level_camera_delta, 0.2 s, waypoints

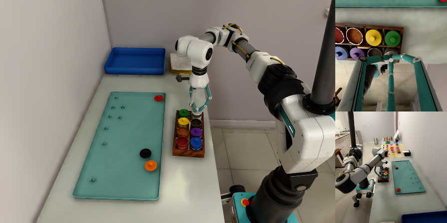R 135 670 760, 4 100 1, 53 -3 85, 8, tips 0 -9 198, 8 5 199, -11 6 199. Base. Camera 753, 0 67 74, 100 0 0

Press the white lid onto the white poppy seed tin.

R500518500500500500514t500519493i471486486m529484486 B500500500
